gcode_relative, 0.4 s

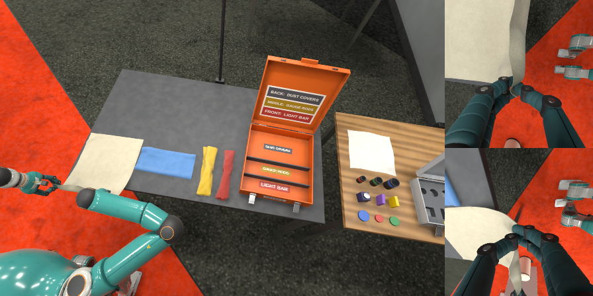R 401 -128 104, 19 19 -96, -98 4 -18, 0, tips 0 2 143, 12 -3 144, -12 3 146. L 418 117 104, 19 -21 -96, -98 -5 -19, 0, tips 0 0 144, 12 -6 147, -12 -5 147. Base. Camera 225 -625 1124, 46 4 -89, 17 -98 5

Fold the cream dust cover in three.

T1 G91 G1 X-15.1 Y1.4 Z-4.1 A-0.5 B4.4 C1.0 S0.2
T2 G91 G1 X-11.6 Y1.0 Z-3.5 A0.5 B5.0 C-0.9 S0.6
